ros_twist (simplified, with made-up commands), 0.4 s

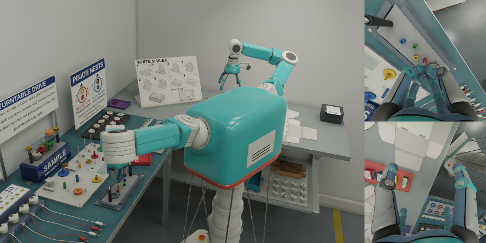R 340 -375 243, 1 1 -100, 0 100 1, 126, tips 0 -73 123, 72 0 123, 0 72 123, -72 0 123. L 249 439 64, 0 1 -100, -86 -52 0, 0, tips 0 6 123, 7 0 123, 0 -8 123, -7 0 124. Base. Camera -705 1066 925, 62 -64 -46, -70 -71 5

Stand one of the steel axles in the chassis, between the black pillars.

right_twist: {linear: {x: 0.000, y: 0.000, z: 0.000}, angular: {x: 0.00, y: 0.00, z: 0.00}}
right_gripper: {position: 0.126}
right_thumb: {thumb_x: 0.000, thumb_y: 0.000, thumb_z: 0.000}
right_index: {index_x: 0.000, index_y: 0.000, index_z: 0.000}
right_middle: {middle_x: 0.000, middle_y: 0.000, middle_z: 0.000}
right_ring: {ring_x: 0.000, ring_y: 0.000, ring_z: 0.000}
left_twist: {linear: {x: 0.000, y: 0.000, z: 0.000}, angular: {x: 0.00, y: 0.00, z: 0.00}}
left_gripper: {position: 0.011}
left_thumb: {thumb_x: 0.000, thumb_y: 0.023, thumb_z: 0.001}
left_index: {index_x: 0.029, index_y: 0.000, index_z: 0.005}
left_middle: {middle_x: 0.000, middle_y: -0.027, middle_z: 0.004}
left_ring: {ring_x: -0.029, ring_y: 0.000, ring_z: 0.005}
cmd_vel: {linear: {x: 0.000, y: 0.000}, angular: {z: 0.000}}
